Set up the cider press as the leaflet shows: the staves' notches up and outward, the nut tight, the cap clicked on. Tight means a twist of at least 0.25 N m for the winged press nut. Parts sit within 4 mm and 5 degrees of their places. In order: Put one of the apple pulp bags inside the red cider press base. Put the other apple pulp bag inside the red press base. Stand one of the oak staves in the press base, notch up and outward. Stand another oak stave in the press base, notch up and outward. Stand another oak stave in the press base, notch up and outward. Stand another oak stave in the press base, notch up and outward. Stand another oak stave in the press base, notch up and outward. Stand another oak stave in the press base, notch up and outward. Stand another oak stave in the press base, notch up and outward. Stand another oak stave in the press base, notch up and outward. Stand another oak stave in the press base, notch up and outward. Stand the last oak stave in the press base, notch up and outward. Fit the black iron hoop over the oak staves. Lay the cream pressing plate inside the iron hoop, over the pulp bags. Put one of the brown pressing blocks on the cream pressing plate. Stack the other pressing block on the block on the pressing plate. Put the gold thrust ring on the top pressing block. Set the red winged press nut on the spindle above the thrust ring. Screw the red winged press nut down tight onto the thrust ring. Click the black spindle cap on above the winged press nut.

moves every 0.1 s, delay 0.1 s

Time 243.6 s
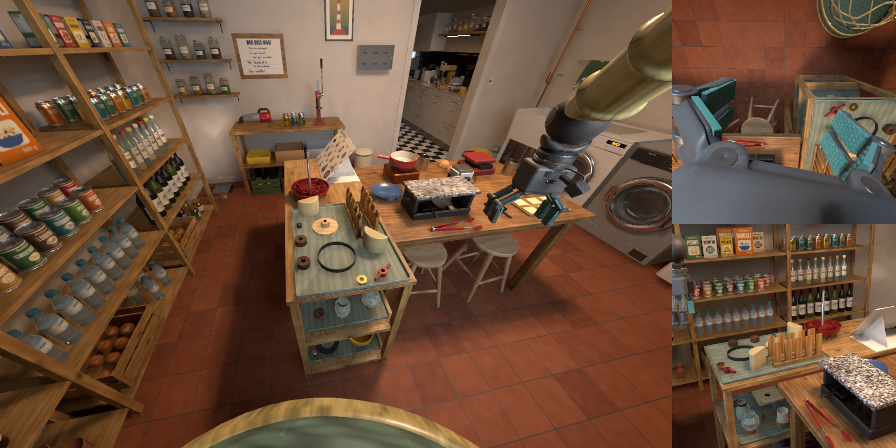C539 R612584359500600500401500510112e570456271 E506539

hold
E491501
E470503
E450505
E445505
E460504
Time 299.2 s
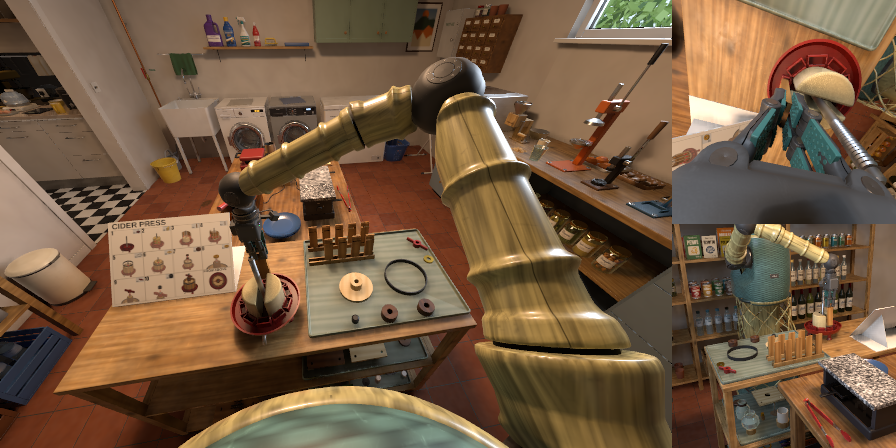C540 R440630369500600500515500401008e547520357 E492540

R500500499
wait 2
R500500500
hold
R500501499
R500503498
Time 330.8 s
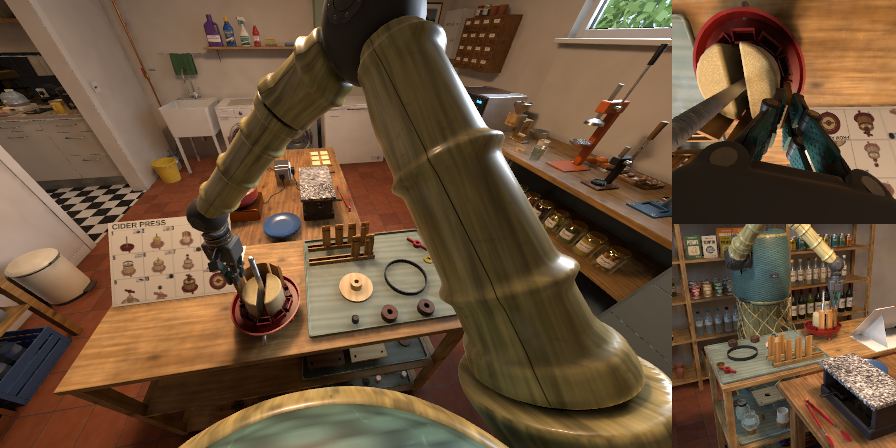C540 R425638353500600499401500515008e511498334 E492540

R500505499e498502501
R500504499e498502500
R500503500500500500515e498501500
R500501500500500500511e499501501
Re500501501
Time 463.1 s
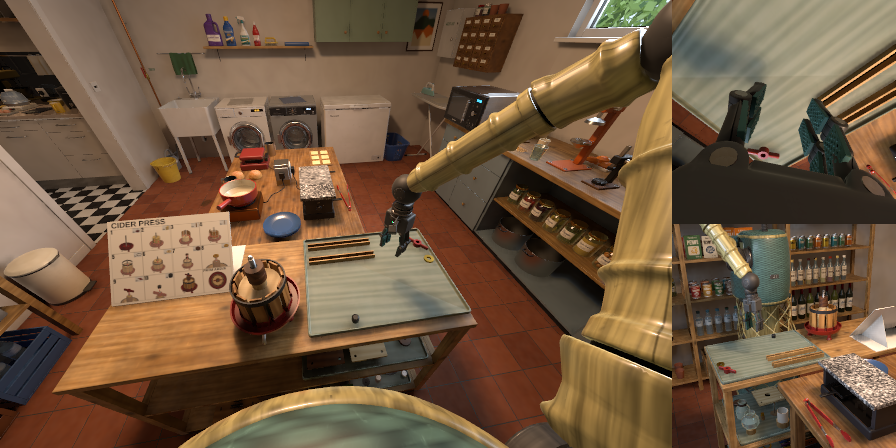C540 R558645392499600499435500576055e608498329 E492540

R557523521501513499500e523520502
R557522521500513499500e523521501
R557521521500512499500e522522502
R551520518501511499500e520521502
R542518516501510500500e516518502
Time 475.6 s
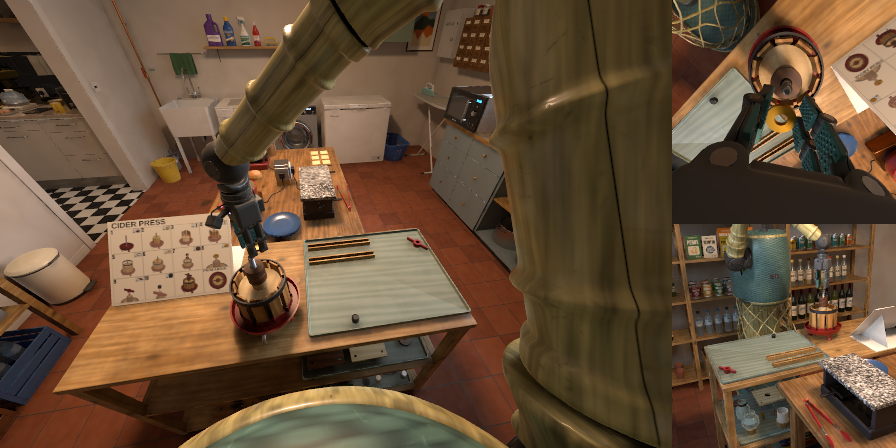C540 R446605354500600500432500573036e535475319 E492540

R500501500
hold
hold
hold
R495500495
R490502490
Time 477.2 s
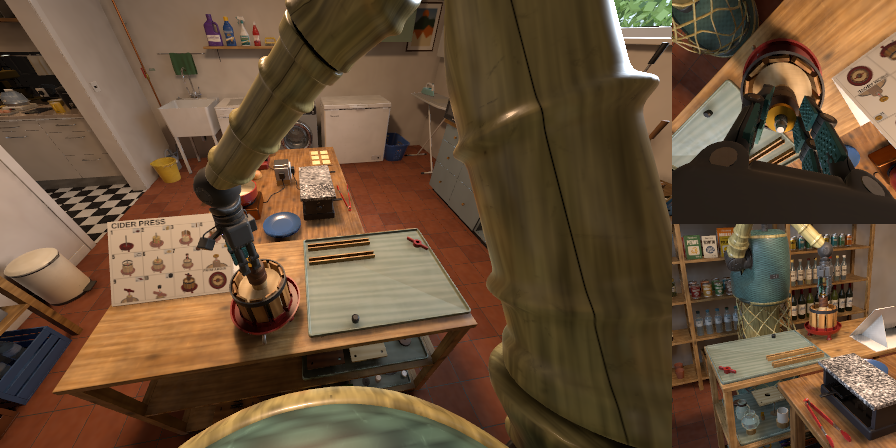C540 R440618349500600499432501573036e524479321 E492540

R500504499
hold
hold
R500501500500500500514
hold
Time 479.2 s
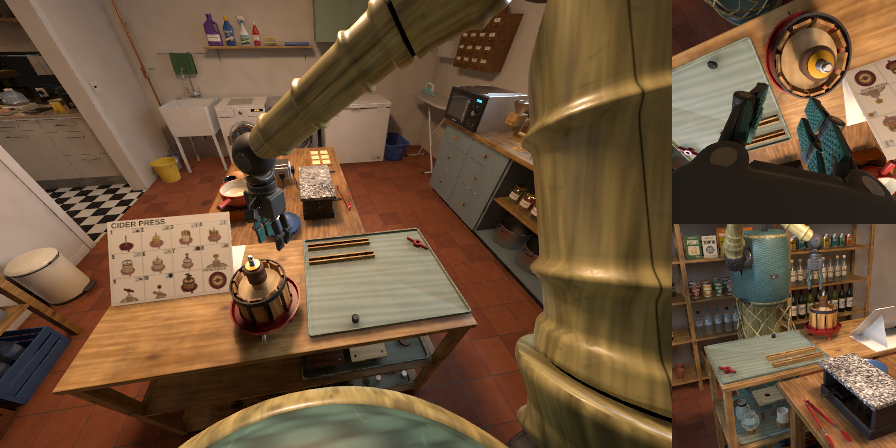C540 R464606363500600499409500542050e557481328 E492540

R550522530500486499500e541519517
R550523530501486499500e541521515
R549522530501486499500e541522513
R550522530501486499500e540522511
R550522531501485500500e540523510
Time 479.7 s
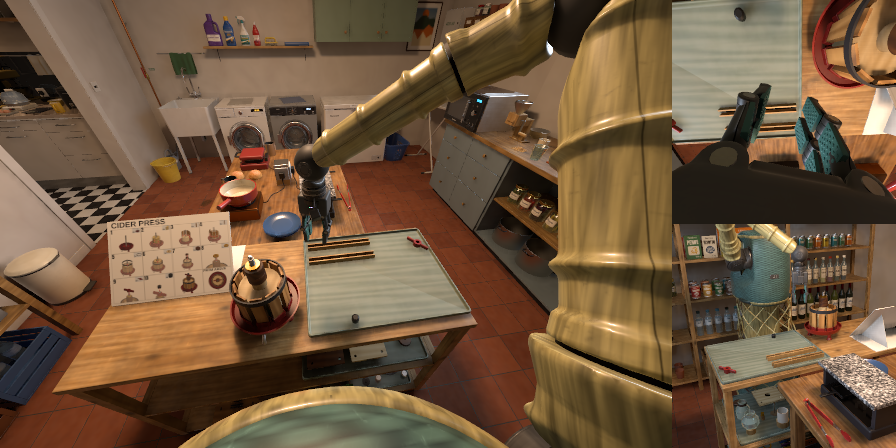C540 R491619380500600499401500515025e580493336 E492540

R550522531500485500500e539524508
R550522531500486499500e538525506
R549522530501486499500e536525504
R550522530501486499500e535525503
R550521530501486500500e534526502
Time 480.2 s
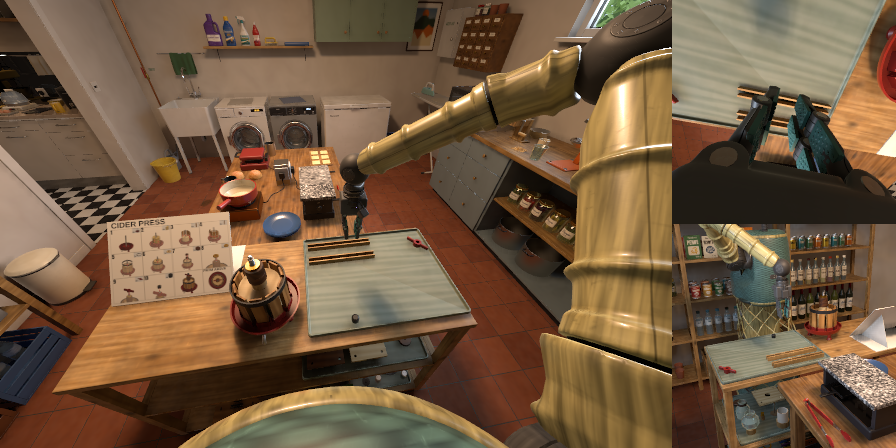C540 R519631396500600499401500487023e602507340 E492540

R550521531501486500500e533527501
R550522531501486499500e530528501
R550522531501485499500e527527500
R548521530501485500500e524526500
R549521530501486500500e523527500
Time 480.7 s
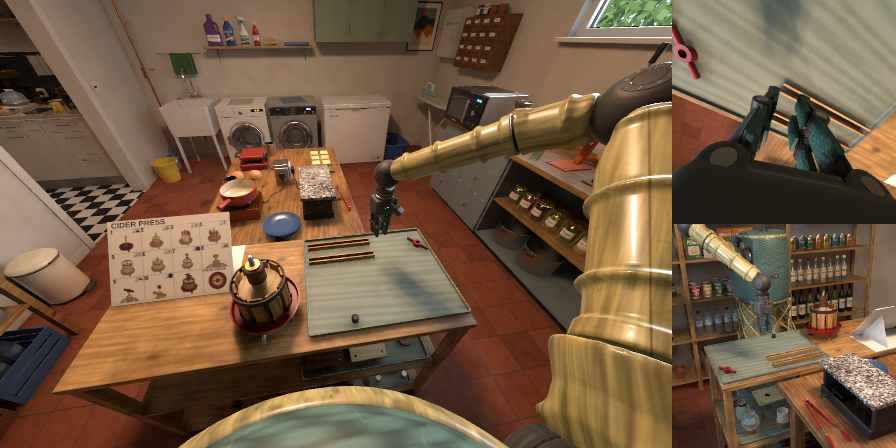C540 R547643413500600500408499460023e618523340 E492540

R550522530501486499500e521528500
R549522530501486499500e518528501
R549521531501486500500e515527501
R548520530501486500500e512526502
R542519526501487499500e509523502
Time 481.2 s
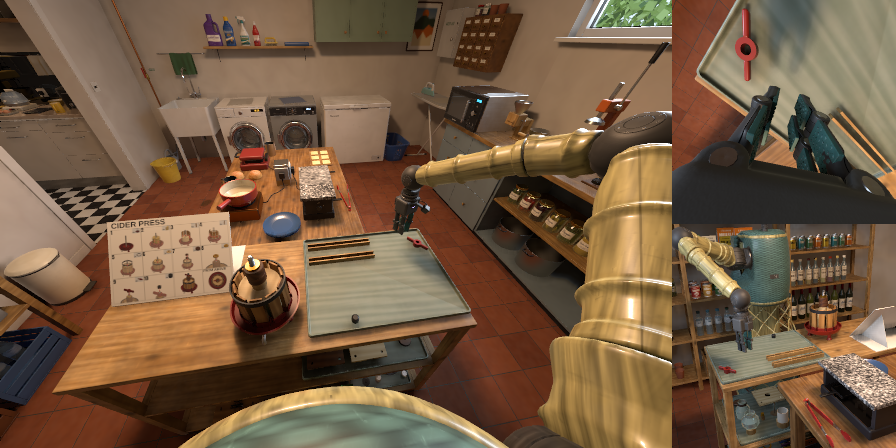C540 R574655430499600500423499437023e628538340 E492540

R533516521501490499500e506520503
R519516512501495500500
R507516505501498500500
R500511501
R498504500
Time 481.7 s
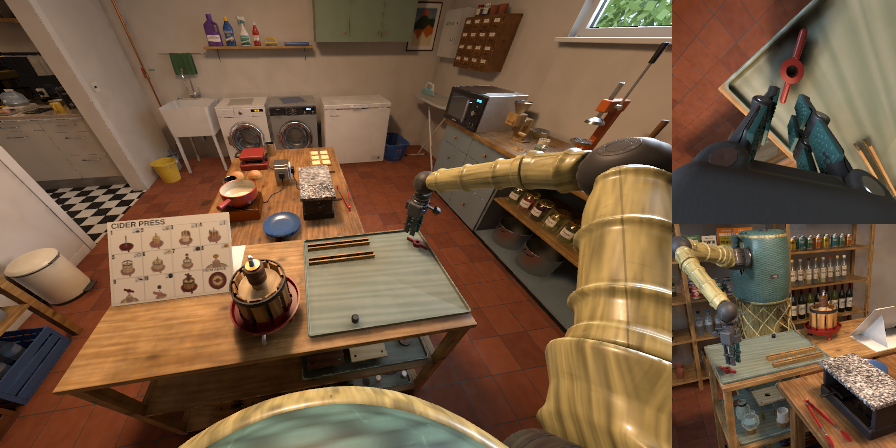C540 R584665436499600500429499429023e629547342 E492540

R498500500
R499500500
R499501500
hold
hold
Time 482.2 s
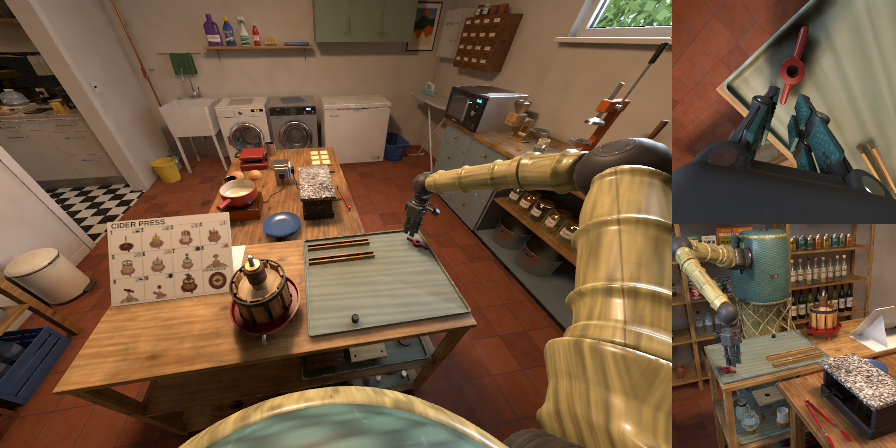C540 R584665436500600500429500429023e629547342 E492540

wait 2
R499506501
R499513501500499499500
R499518501499499499500
R498520500
R499518499
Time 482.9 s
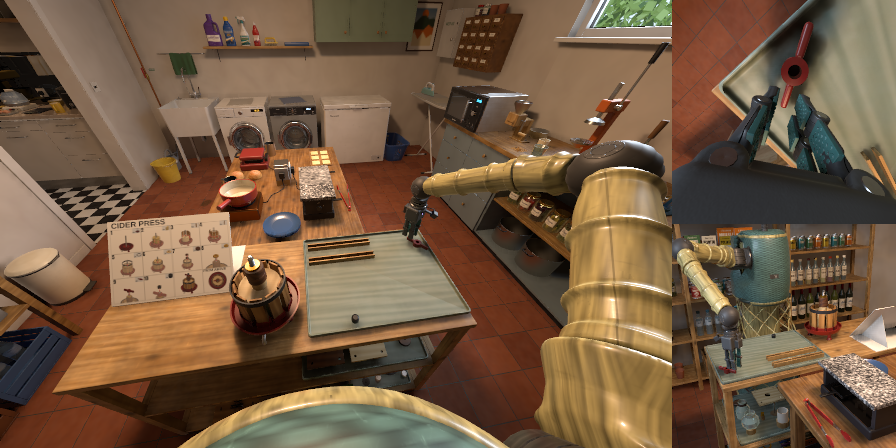C540 R584672437500600499430500429023e626550345 E492540

R500513500
R500506500e502507500
Re503505499
hold
R500500499500500500476
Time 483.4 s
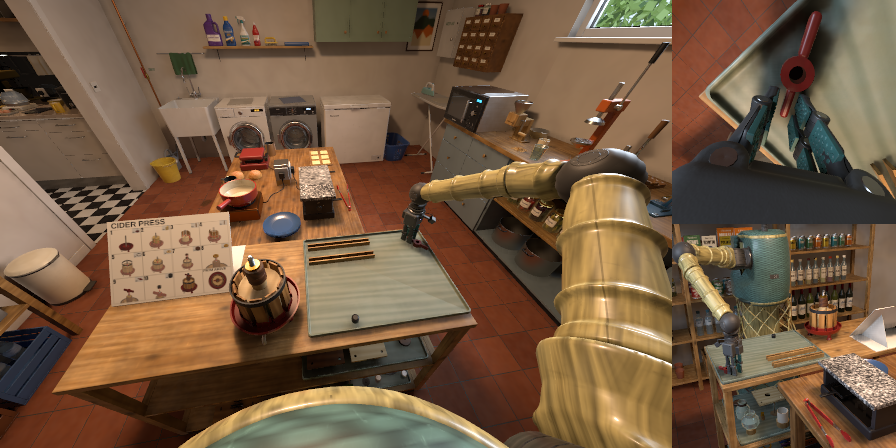C540 R583676437500600499430500429023e626553346 E492540

R499500499
hold
hold
hold
hold
R500492500
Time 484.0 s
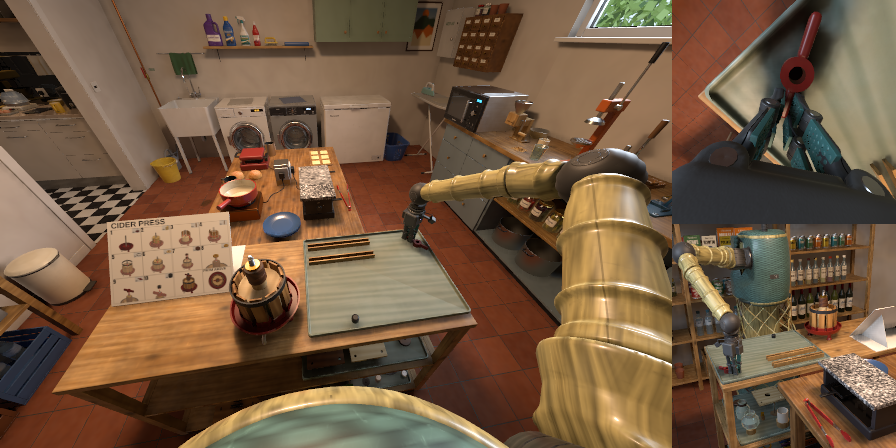C540 R583676437500600499430500429010e627553346 E492540

R499483499
R498472498500498500500
R493466496500496500500
R479469488500493500500
R465475478500491499500e499481495
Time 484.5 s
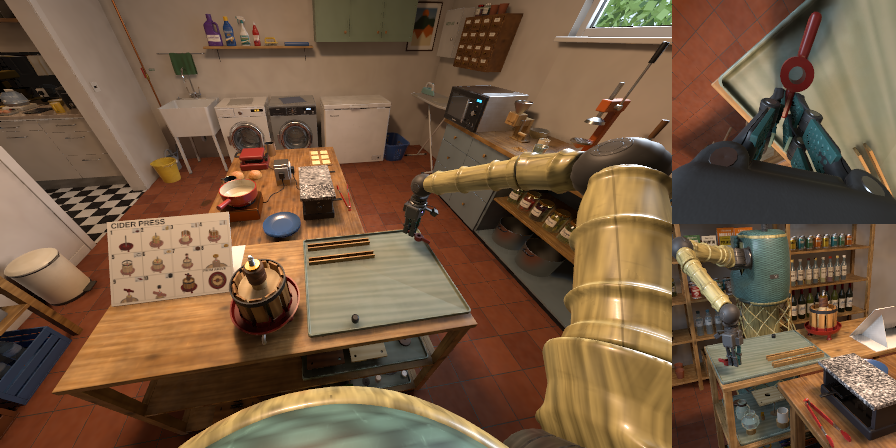C540 R579663434499600500434500425010e628544342 E492540

R455477471499490499500e496480496
R450475468499488500500e493478497
R448474466499488500500e491478498
R447474465499488500500e489479499
R447475466499488500500e486480501
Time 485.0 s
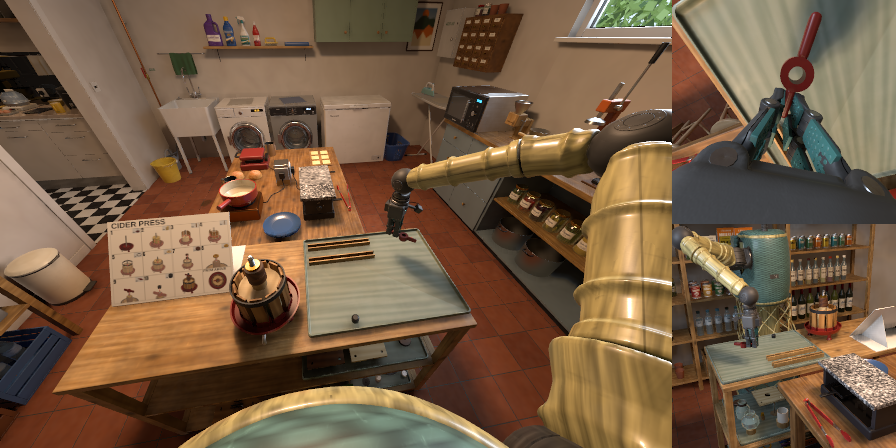C540 R553650417500600500452501412010e625533341 E492540

R447475466499488500500e483480502
R447475466499488500500e481480503
R447474466499488500500e479480503
R447474466499488500500e477481504
R447475466499488500500e474482505
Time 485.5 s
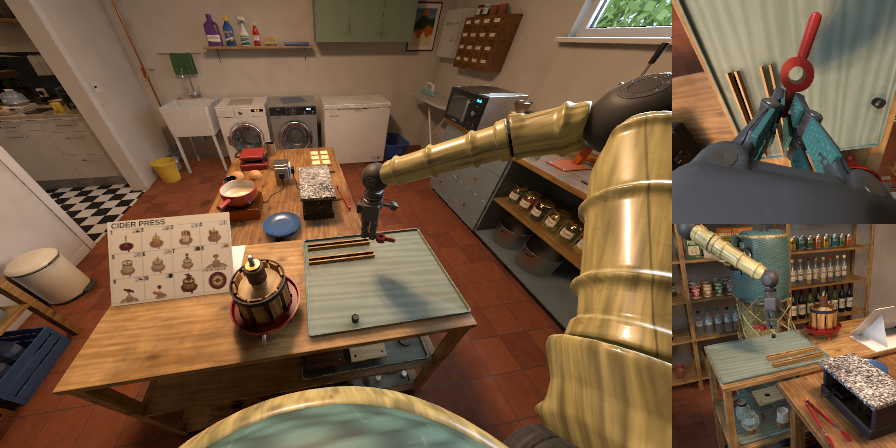C540 R525636398501600500473501404010e614521342 E492540

R447475466499488500500e473482505
R448475466500488501500e472482504
R448475466500488501500e469482504
R448475466499488500500e467484505
R447475466499488500500e465485504
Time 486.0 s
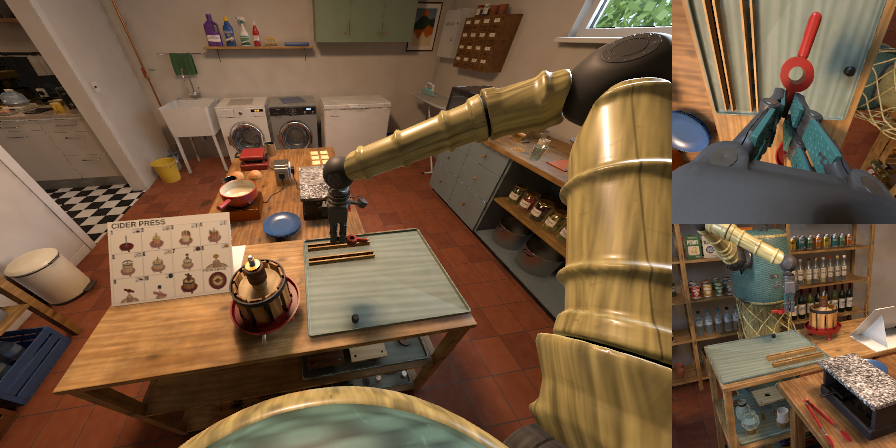C540 R497623380501600501496501400010e597511344 E492540

R447475467499488500500e463485503
R447474467500488500500e462486503
R447475466500488500500e462486502
R448476466499488501500e460487501
R448475466499488501500e460488500
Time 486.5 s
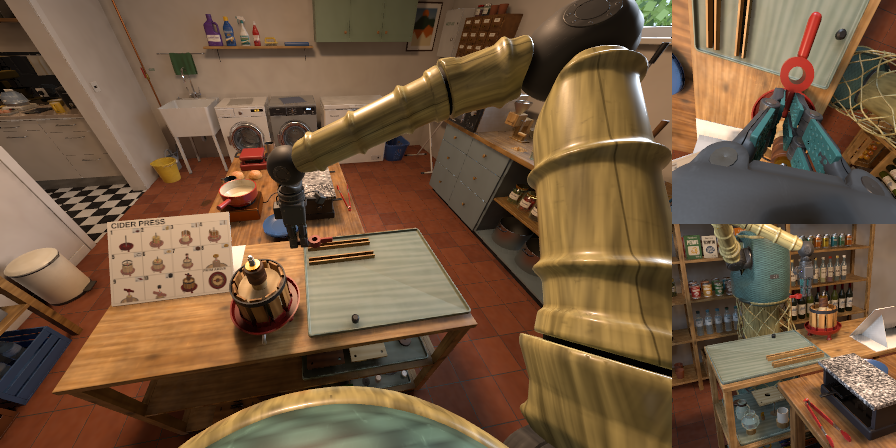C540 R468610361501600500519500402010e576502345 E492540

R448474467500489500500e459490499
R448475467500489500500e457491498
R449476467499488500500e458491497
R452478469499489500500e459493496
R462491475500491501500e466498498
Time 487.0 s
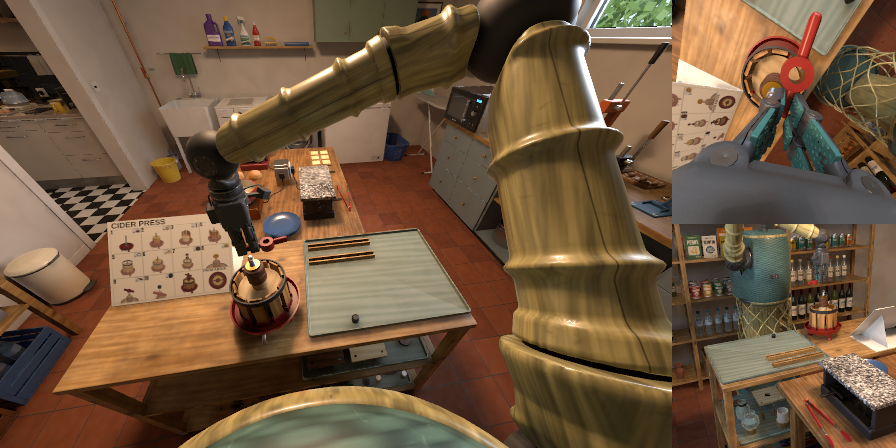C540 R440596343501600500540500408010e553497343 E492540

R474505483500494501500e474503501
R487516492500497501500e484507505
R497521498e491509506
R501516500500500500500
R501507500
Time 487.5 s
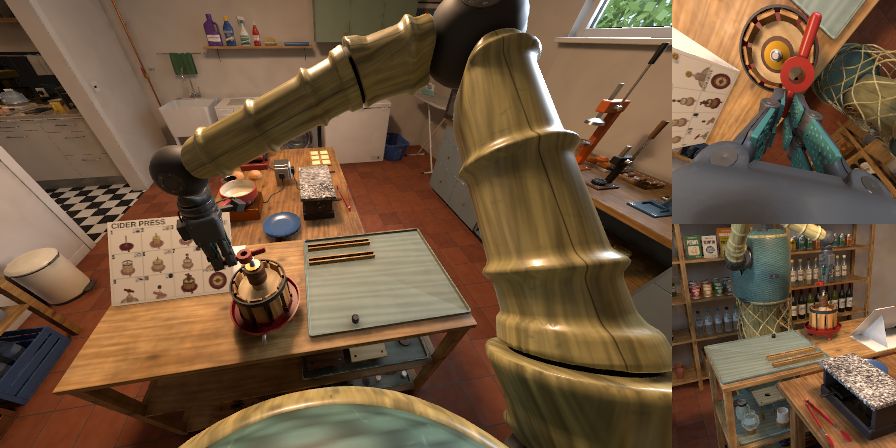C540 R433604338500600500545500411010e544500345 E492540

R500501500
R500501500
R500501500
hold
R500500499
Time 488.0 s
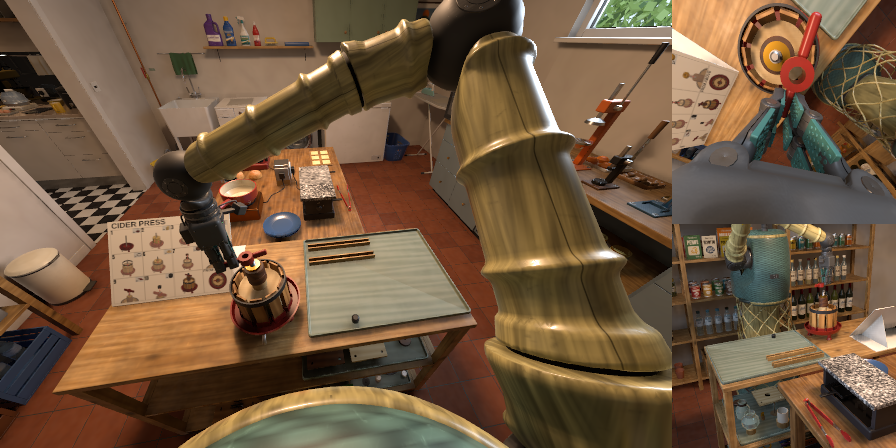C540 R433605338500600500545500411010e544500345 E492540

hold
hold
hold
R499499506
R498500512
R497503516
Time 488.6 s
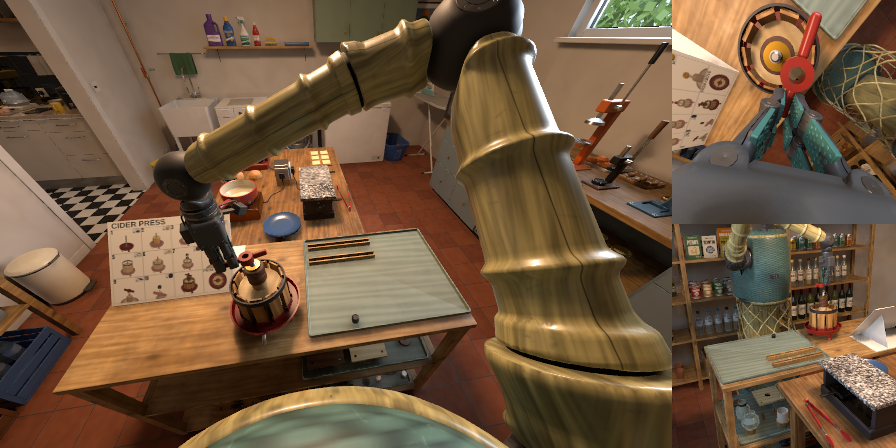C540 R433605340500600500545500411010e544501346 E492540

R497506517500500499500
R498509510
R499511503e498508505
R500509500500500500500e499507504
R500507500
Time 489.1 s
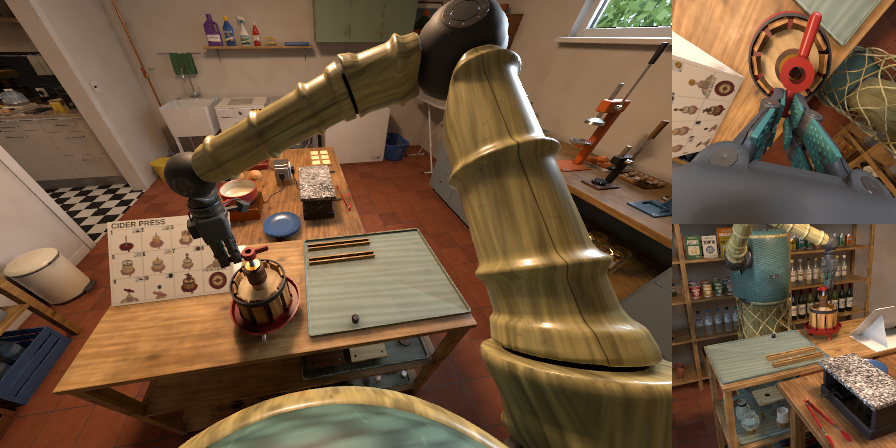C540 R432609345501600500545499411010e543505348 E492540

R500506500
R500506499
hold
hold
R499501502500508500500
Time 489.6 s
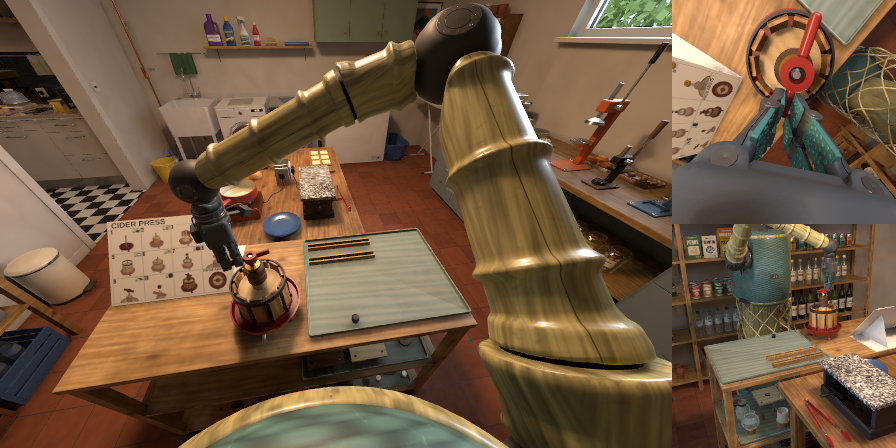C540 R432612346501600499545499411010e542506349 E492540

R498500505500516500500
R498500506500518500500e496495496
R498500506500518500500e496496497
R499500507500519500500e495494495
R499500507500519500500e495493494
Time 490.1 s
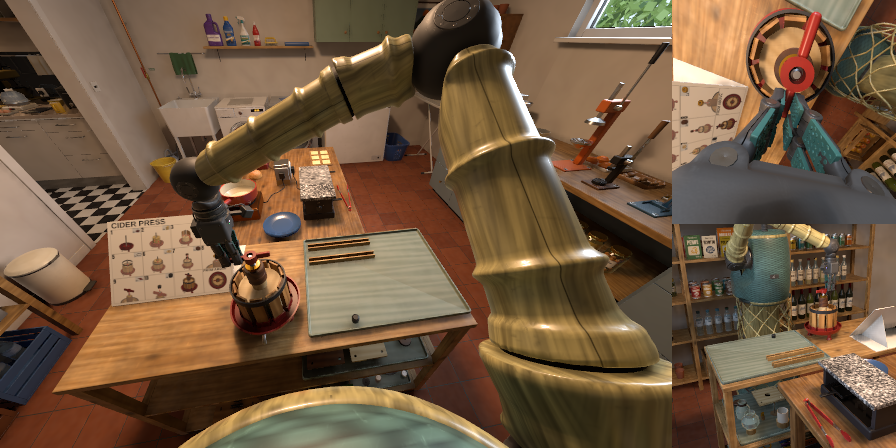C540 R431612348501600499518499402010e539503346 E492540

R500500506501518500500e496493495
R500501506500517500540e496493495
R500501504500511500540e497495496
R500499501501504500540
R500499500501500500540
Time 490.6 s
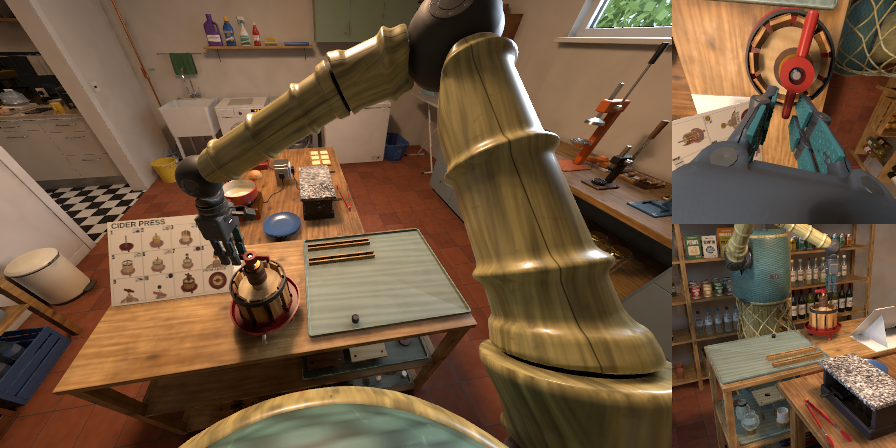C540 R431612352500600499491499400051e538500344 E492540

R500500500500500500536
R500500500
hold
hold
R502500499
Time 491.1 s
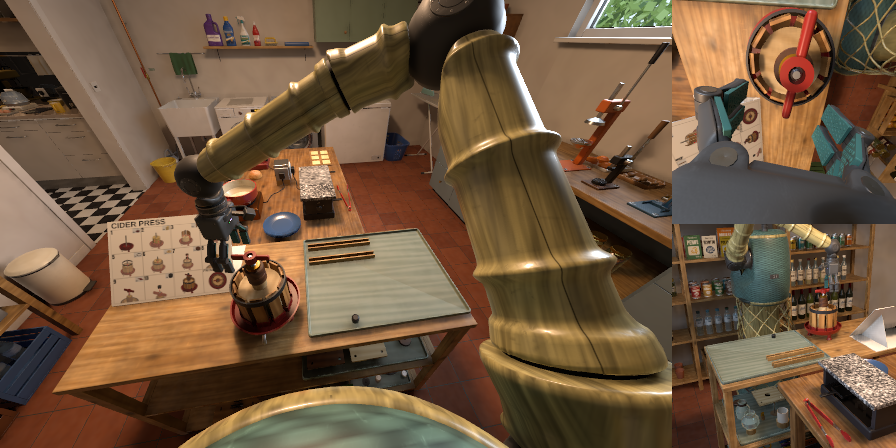C540 R431612352500600499491499400092e538500344 E492540

R511500499
R521500498
R525502497e521497500
R524505498e520499501
R514507503e512502502
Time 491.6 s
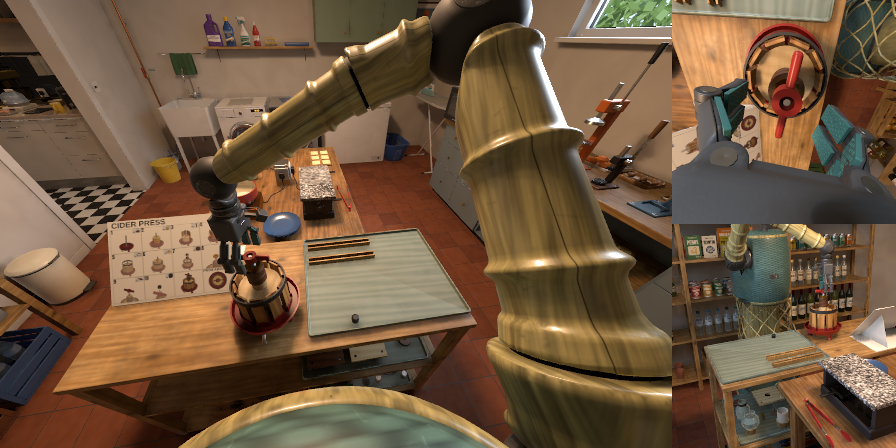C540 R441614351500600499490499400092e546498344 E492540

R505505508
R500503506
hold
hold
hold
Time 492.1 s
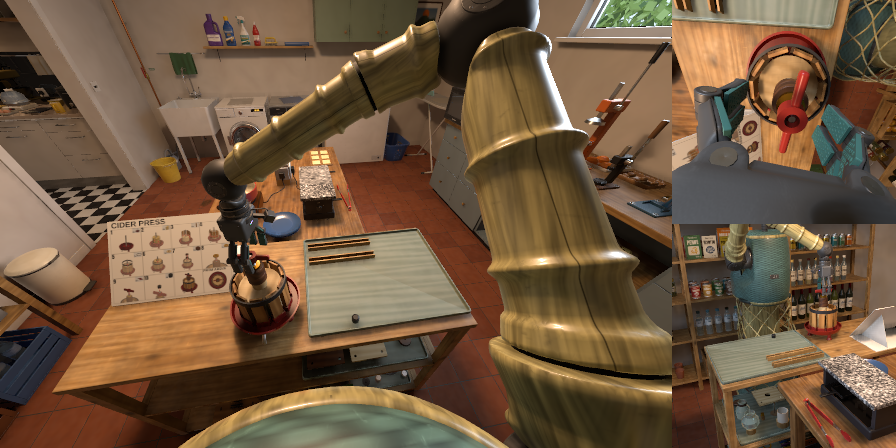C540 R442615353500600499491499400092e547499345 E492540

R480500504500497500500
R461500509500495500500e467513506
R460501518500494499500e469518509
R471501527500494500500e479519510
R489501533500494501500e493517510
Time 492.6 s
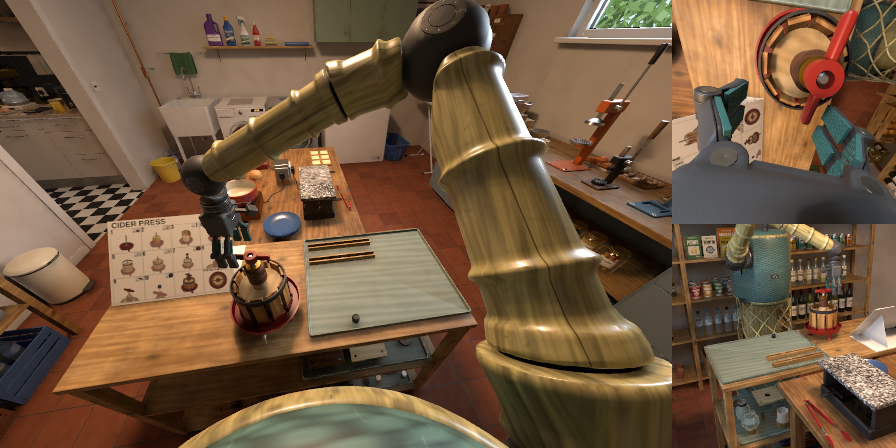C540 R428615360501600498499498400092e536507348 E492540

R503500535501494501500e505513509
R516500531501495501500e517509508
R528501525501495500500e527505507
R539500517501494500500e536501505
R543500508500494500500e540497501
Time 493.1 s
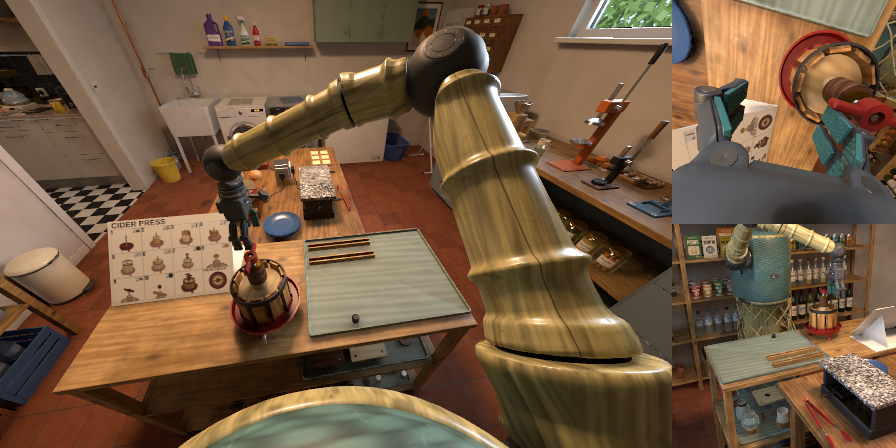C540 R438616375501600499510499401092e546511352 E492540

R541500496500494500500e539494497
R536500485500494500500e535493495
R526500475500494499500e526491494
R515500469500494499500e513491494
R499501465500494499500e499492495
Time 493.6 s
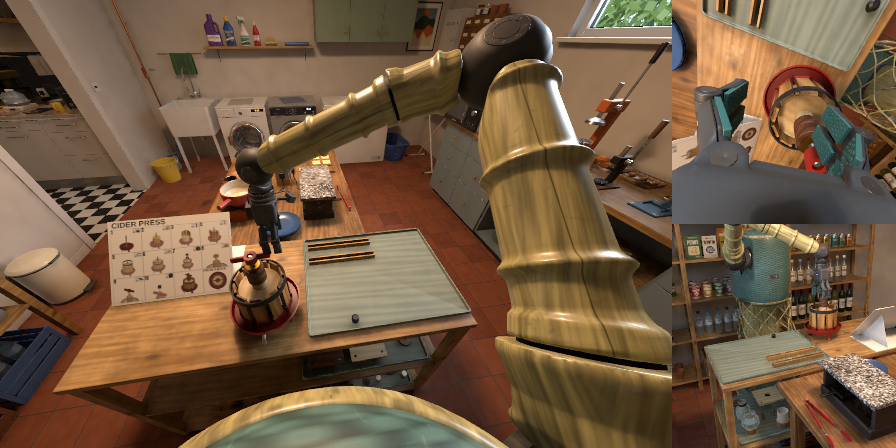C540 R454616366500600500521499402092e562507350 E492540

R485500465500494500500e485494496
R471500468500494500500e472496498
R461500473499494500500e462501501
R454501483499495500500e457505502
R452501494500495500500e457509503
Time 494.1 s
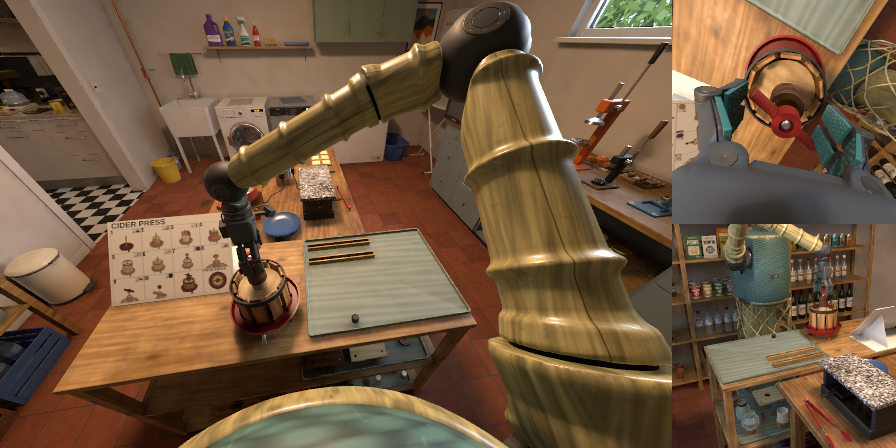C540 R438616351501600499532499405092e546506349 E492540

R456500505500494500500e462514504
R463500515500494500500e470516505
R476501526500495501500
R488501532500495501500
R504500535500494501500
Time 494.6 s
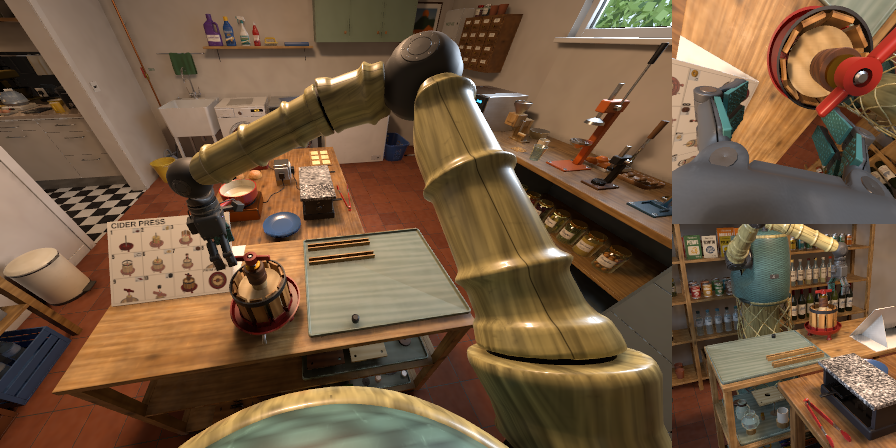C540 R422616361501600499542498409092e532514352 E492540

R517500535501494501500e519511509
R529500531501494501500e529508509
R537500523501494500500e534503506
R540500512501494500500e537499503
R539500500500494500500e537497500
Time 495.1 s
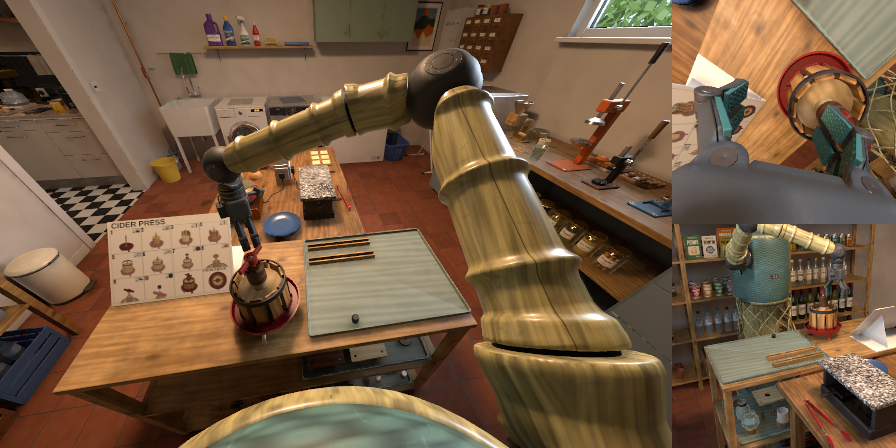C540 R437616375500600500552500415092e548517356 E492540

R534500487500495499500e532494497
R526500477500495499500
R512500468500494500500
R499501462500494500500
R486501460500494499500e484494497
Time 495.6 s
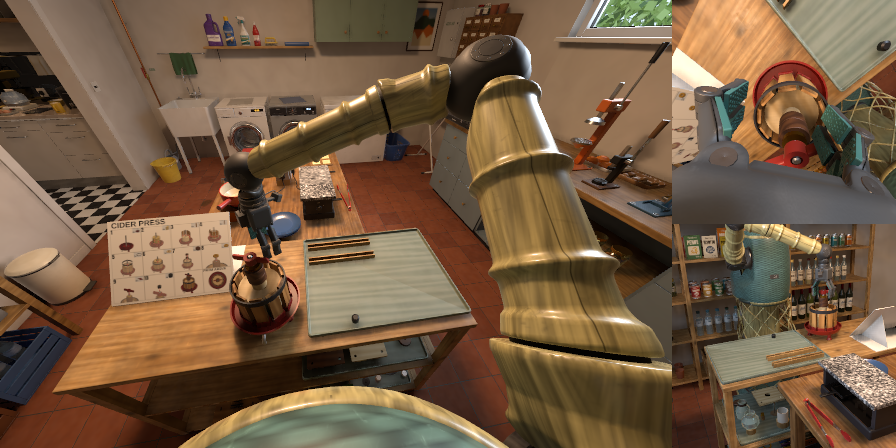C540 R448617362500600500561500421092e558512353 E492540

R474500460499494499500e473497499
R464500467499494500500e464500499
R458500475499494500500e459503499
R458501488499494500500e460507500
R460500501500495500500e464510501
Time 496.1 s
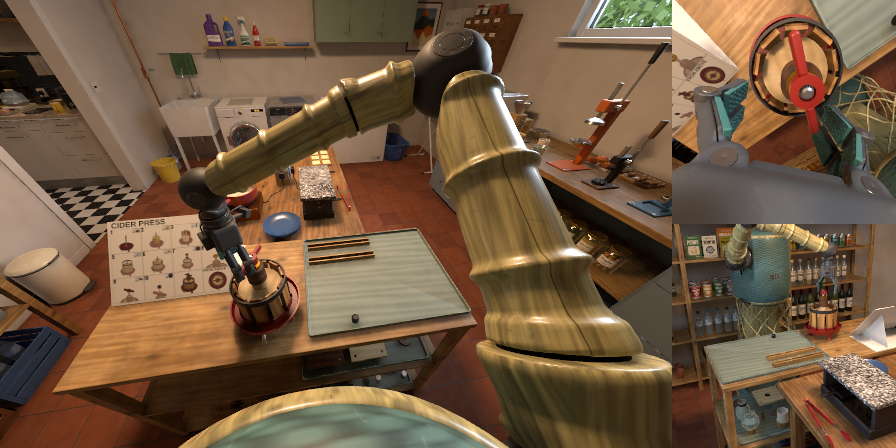C540 R429617347501600500570499429092e539512353 E492540

R467500514500495501500e474514504
R477501524500494501500e484516506
R489501533500494501500e496515507
R501501539500495501500e506514508
R515500539501495501500e517510508
